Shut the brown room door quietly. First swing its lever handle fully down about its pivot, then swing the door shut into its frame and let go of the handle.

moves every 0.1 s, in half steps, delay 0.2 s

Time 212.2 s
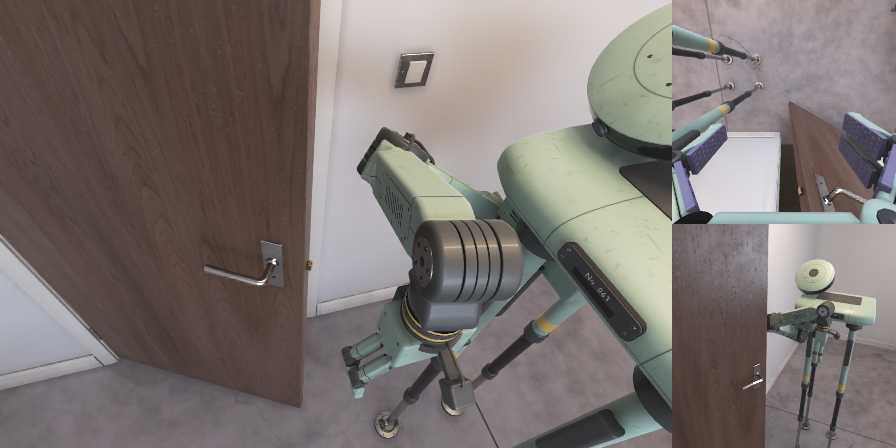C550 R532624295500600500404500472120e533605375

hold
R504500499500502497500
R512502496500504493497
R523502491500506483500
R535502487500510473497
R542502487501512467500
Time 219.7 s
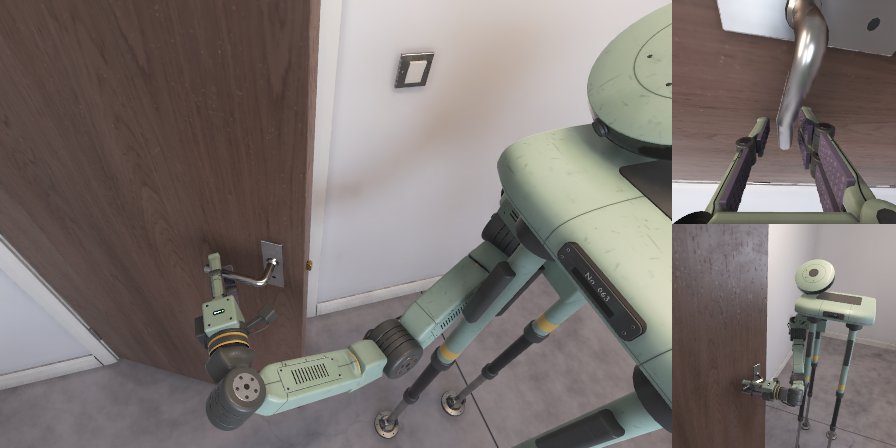C550 R457655350470507595513599497033e547692329

hold
hold
hold
hold
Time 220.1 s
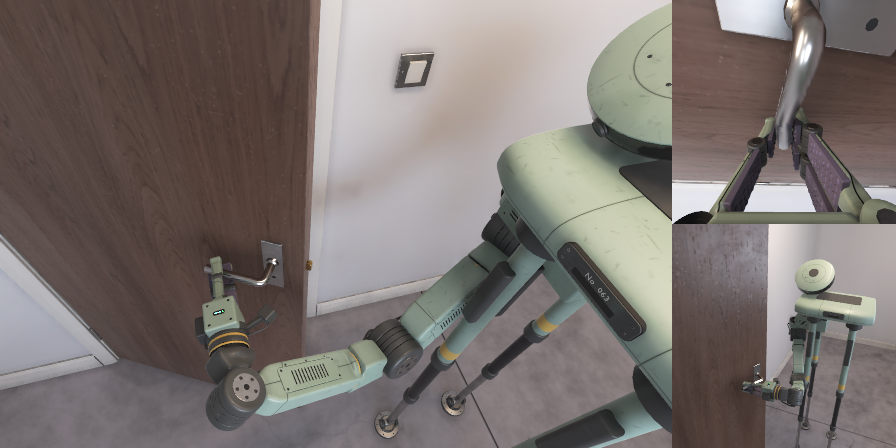C550 R457655350470507595514599497015e547692329

hold
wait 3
R499496498
hold
hold
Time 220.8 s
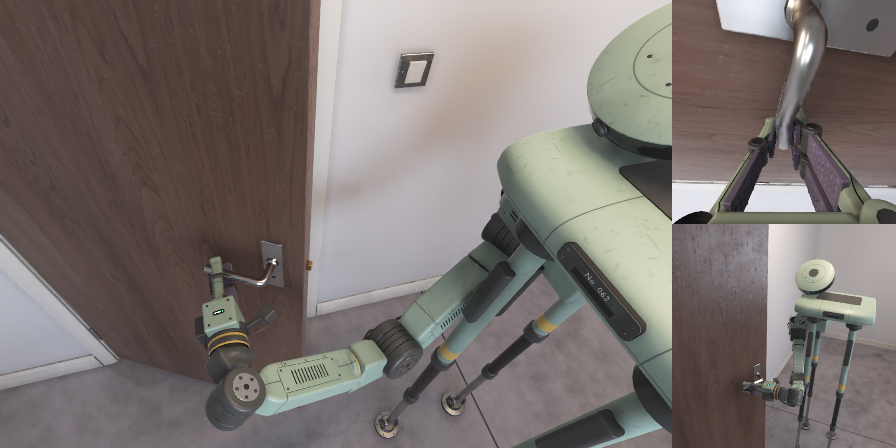C550 R457655349470508595514599496015e546692329

hold
R500506500499498491500
R500516500497498482500
R503532500493500470500
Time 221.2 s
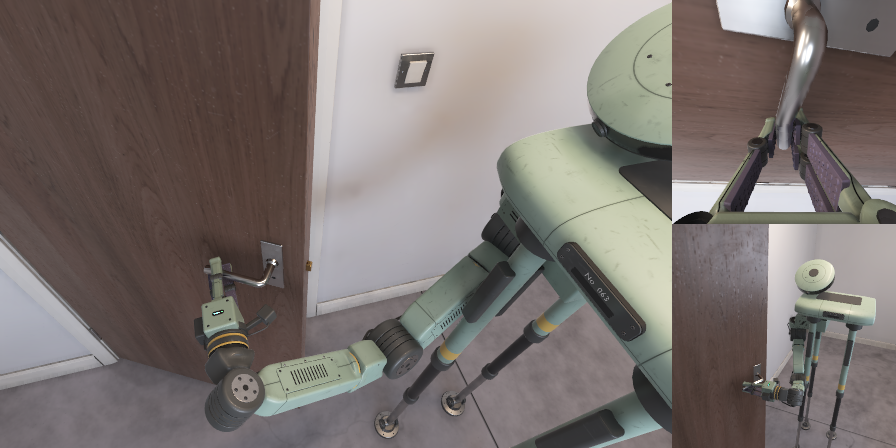C550 R457655349470508595515599496015e547692328

R504542499491500460500
R509546499488500457500
R510544497490500458500e507488483
R514544495490500458500e513484471
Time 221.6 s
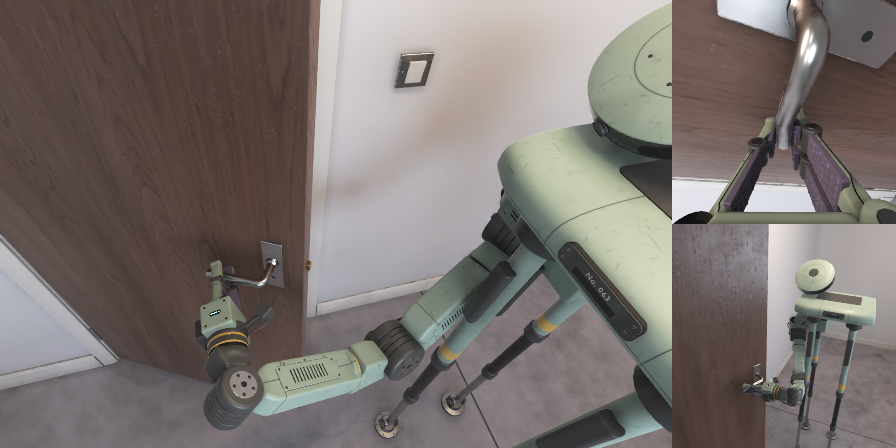C550 R457660349472518594534594492015e547690327

R518544494490500458500e512484472
R520542493490500458500e502488486
R523540494489502461500e498492497
R523536494490502465500e499494498
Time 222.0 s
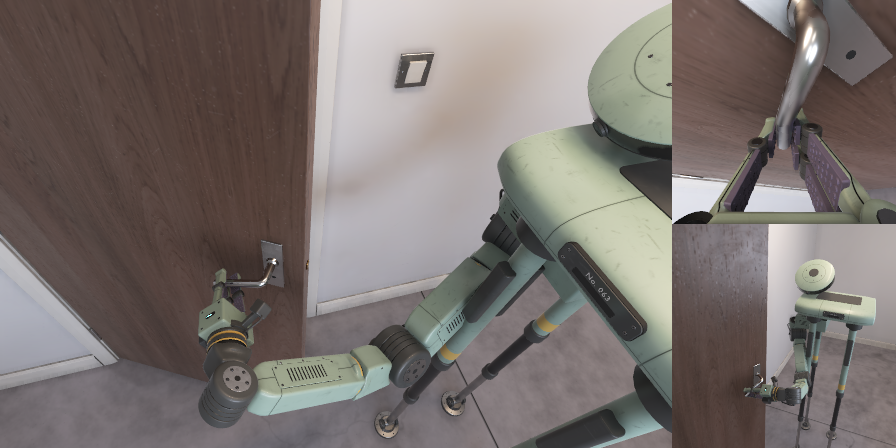C550 R460667349480533592562577486015e548686322

R520530493492502471500
R515524494494502482500
hold
hold
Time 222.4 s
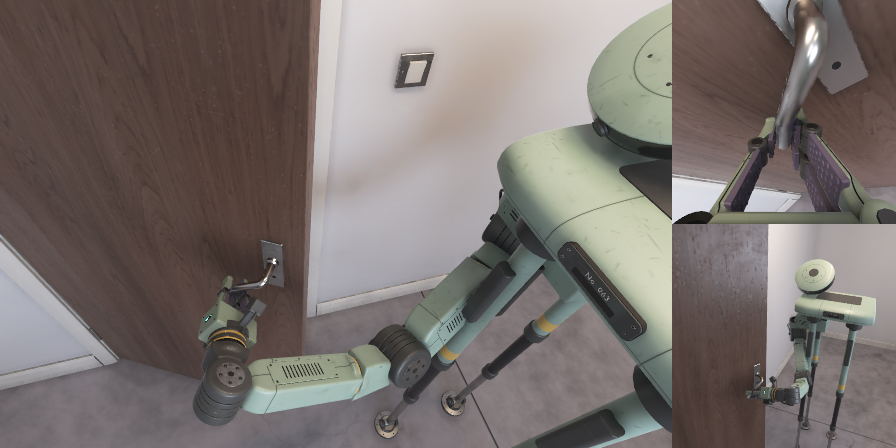C550 R462670348486539591574565483015e547684322

R515518504497500492500
R517518517497498492500
R523518538497494492500
R527518557497492492500e518562524
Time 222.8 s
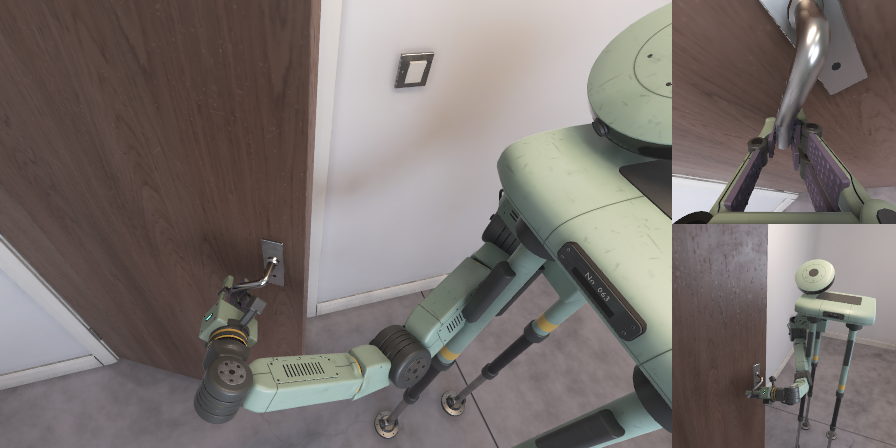C550 R463670350484539591574565485015e548687323

R530518582497488492500e520572535
R530518597499486491500
R527518606499486491500
R524518608499486491500
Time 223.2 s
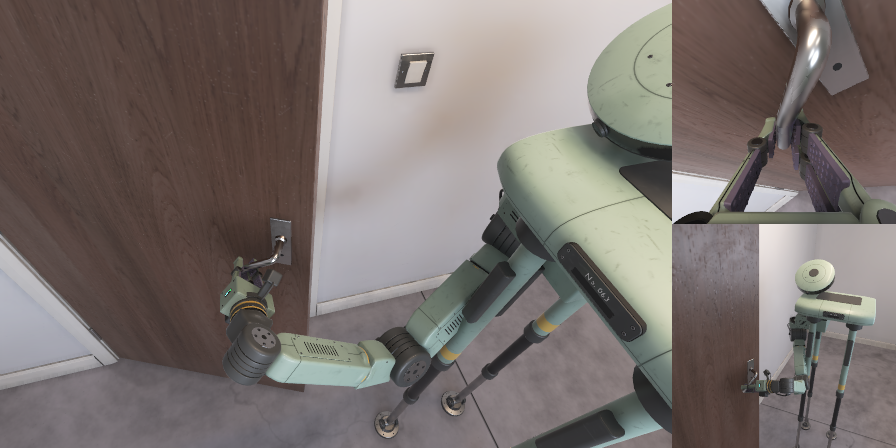C550 R467670366474539588575565493015e553701329

R521518611499488491500
R516518612499488491500
R511518611499486491500
R508518613499486491500
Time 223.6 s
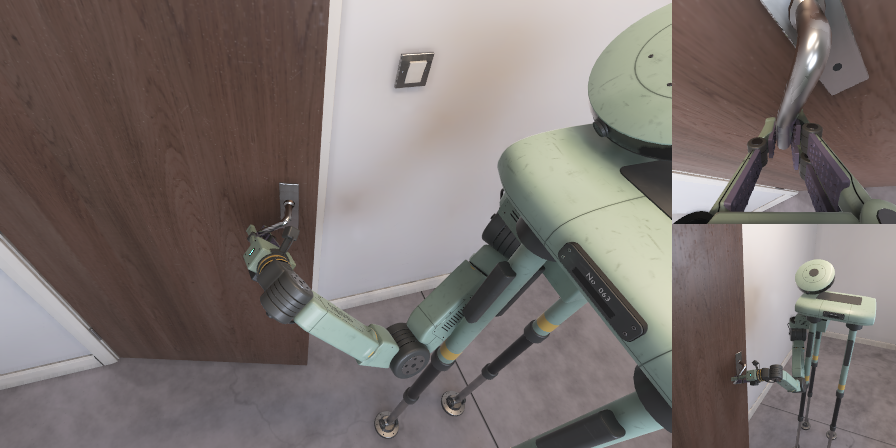C550 R470670389462539584576565504015e556711337

R505520613500486490500
R502520612501486492500
R499520604500488490500
R499520594499490491500
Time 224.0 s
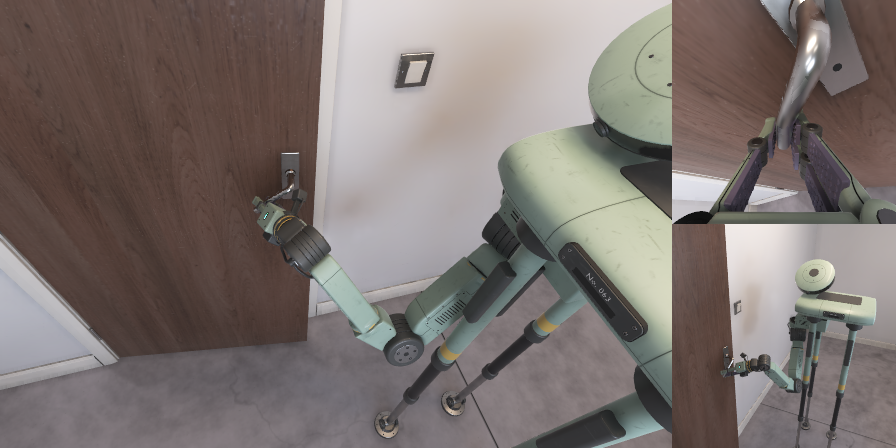C550 R469670412450539578574565515015e555715346

R499522577500492490500
R500522562500496490500
R501522546500498490500
R504522536500500490500
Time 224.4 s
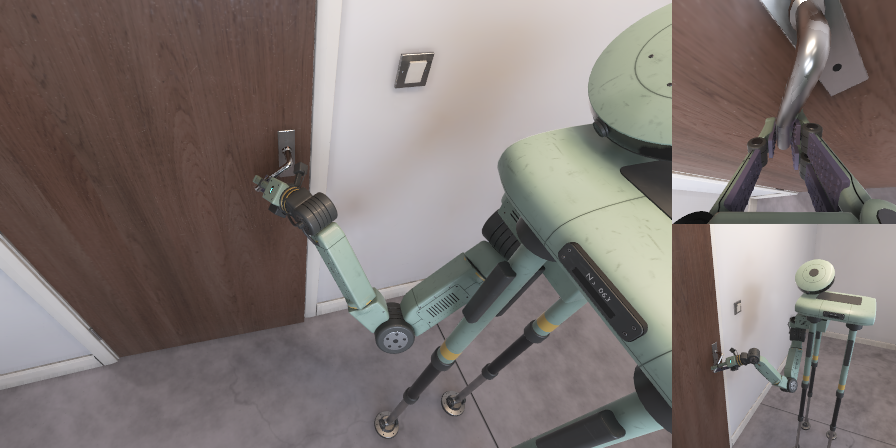C550 R467669429443538573572565522015e552715353

R505522531500500490500
R505522528
R505522528499500491500
R504522526
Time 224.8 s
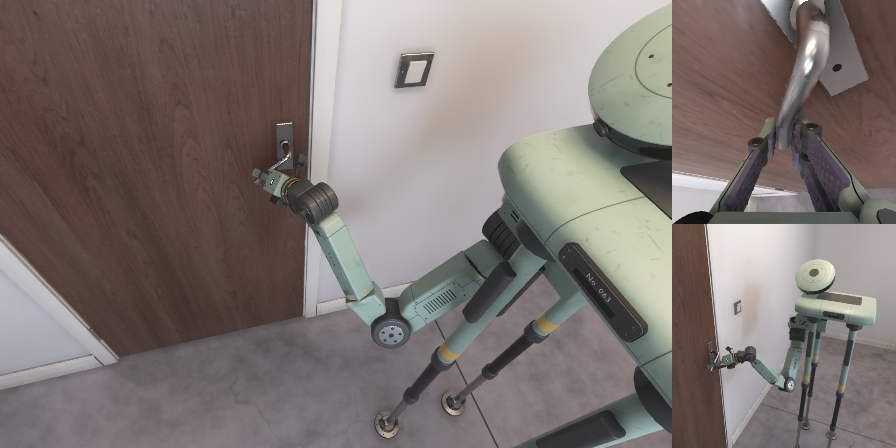C550 R466669433441538571572565524015e551715355

R505522528
hold
hold
R500516524497502500500
R492508520493504510500
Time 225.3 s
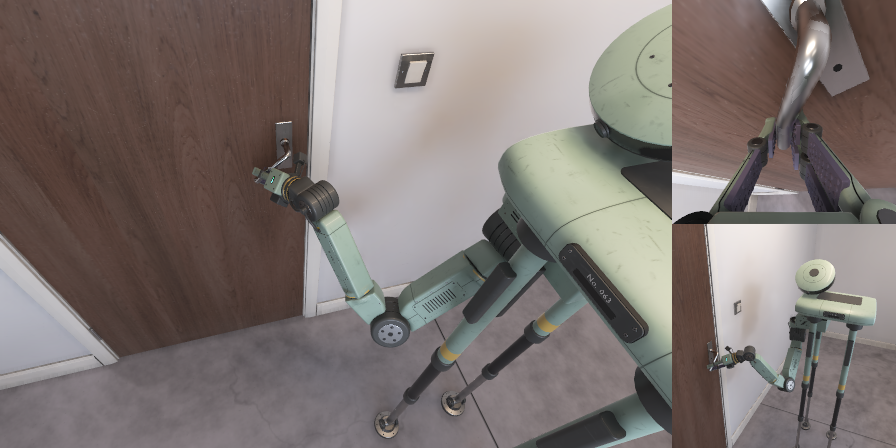C550 R466669433440538571572565525015e551715355

R486498518489504523500
R482492513487504527500
R482488513488504528500
R484488512489502530500
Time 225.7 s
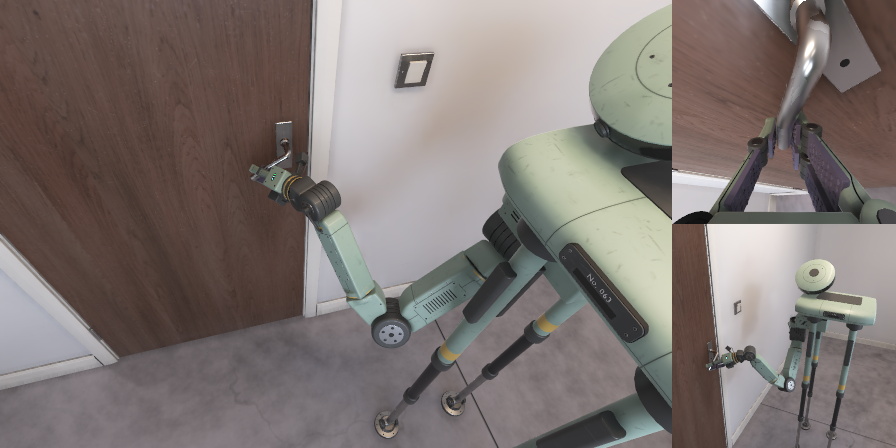C550 R464666432434531569558579520015e551715354

R484486512488502531500
R485486511488502531500
R486484508488502531500
R487480507487502529500
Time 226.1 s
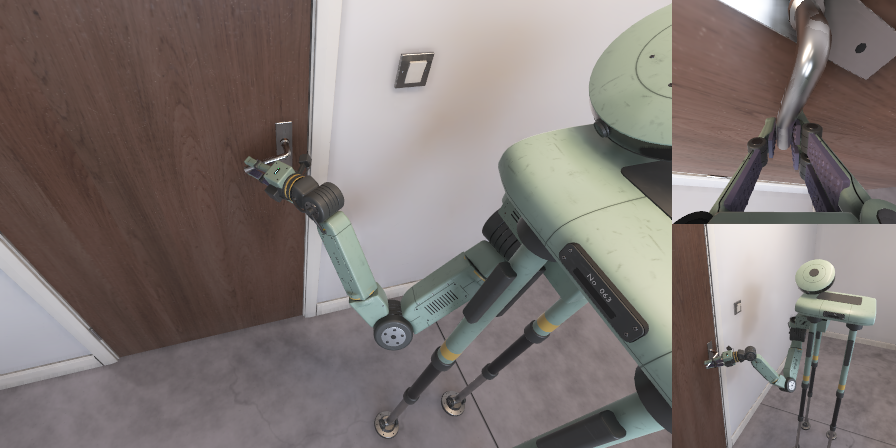C550 R462660431428518567534593512015e553717354

R490482503489502525500
R491486501493502517521
R491494501496502508500
hold
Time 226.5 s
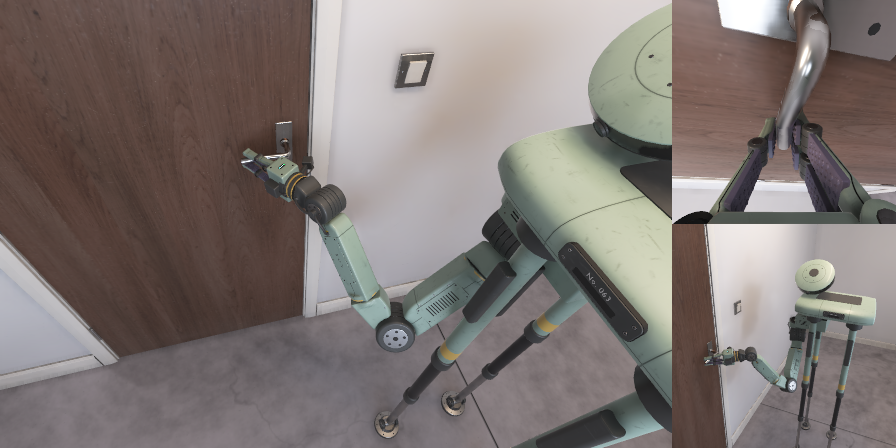C550 R461655431425508566514599505015e555717353

hold
hold
hold
R503502498500500500534
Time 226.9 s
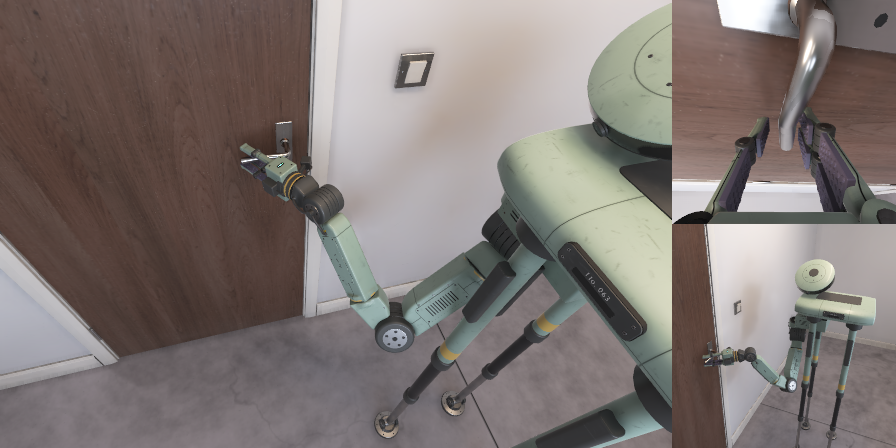C550 R460654431426507566513599504036e554717353

R513500488
R527498476
R549494455
R567494439
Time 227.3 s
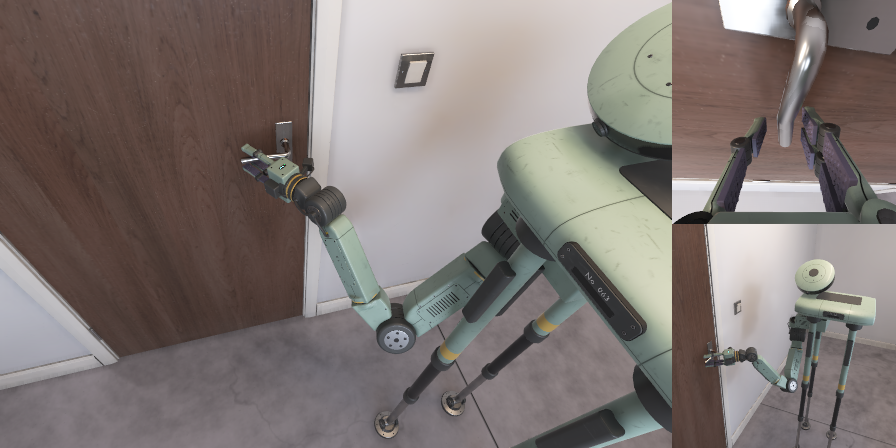C550 R463654429425507566513599504049e556718352

R575492433
R573494437
R556496452500502500500
R537498469
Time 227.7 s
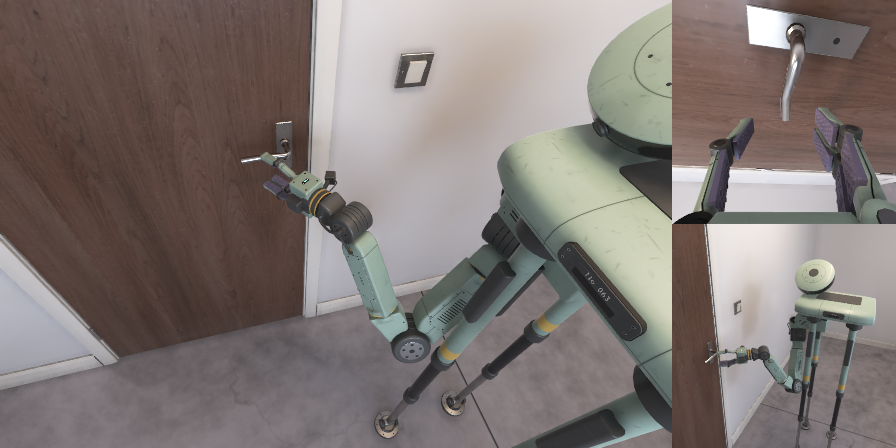C550 R478653415425507566513599504070e566724348

R517498485
hold
R500500500
hold
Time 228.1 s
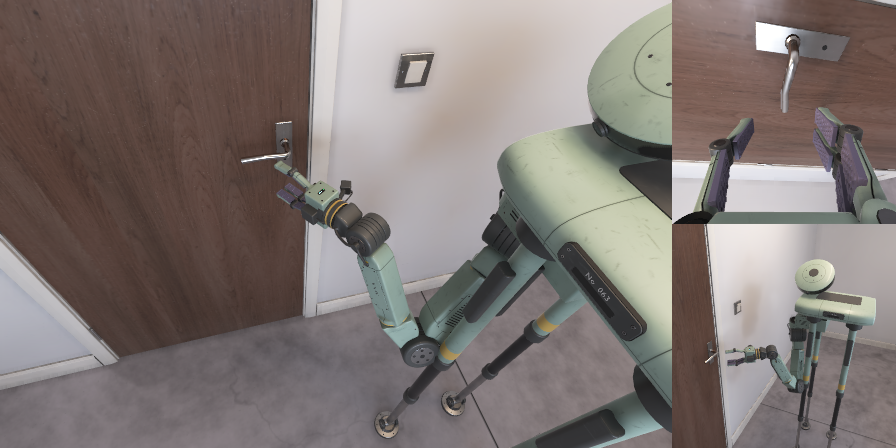C550 R483652411426507567513599504070e570726347

R500500500
hold
hold
R500502500
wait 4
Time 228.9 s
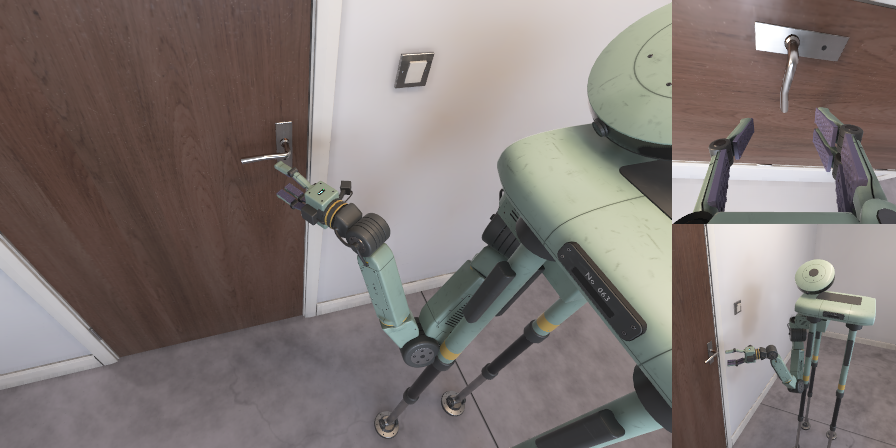C550 R483653411426507567513599504070e570726347

hold
hold
hold
hold
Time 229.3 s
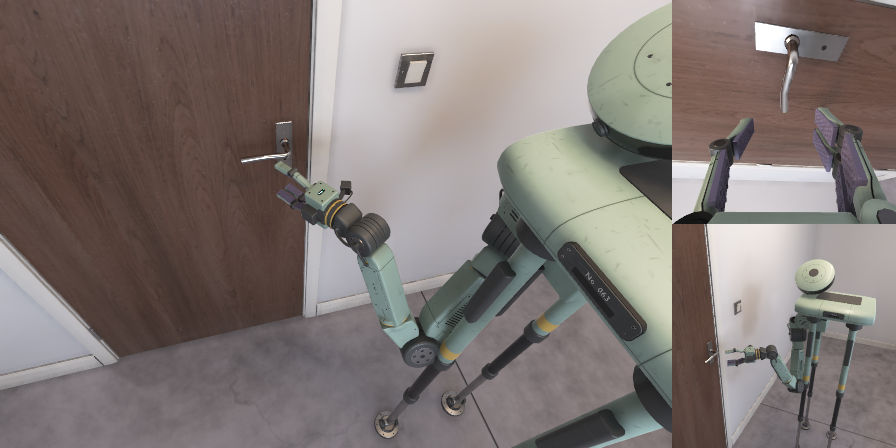C550 R483653411426507567513599504070e570726347

hold
hold
hold
hold
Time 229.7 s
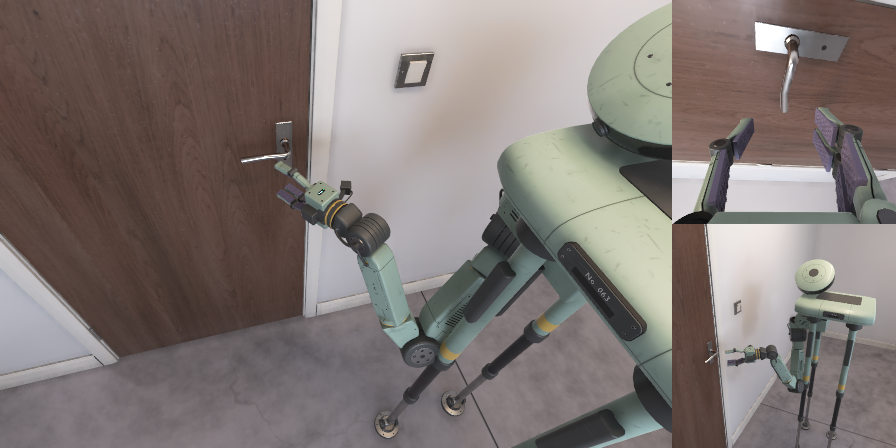C550 R483653411426507567513599504070e570726347

done
